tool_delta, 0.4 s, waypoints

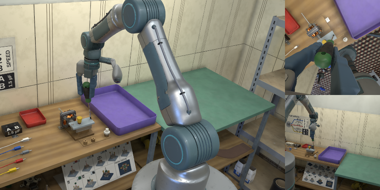R -143 712 1241, 1 100 -1, 98 -1 -21, 31. Camera 930, 6 48 87, 99 -12 0

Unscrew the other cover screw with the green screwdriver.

R498496474500501506470
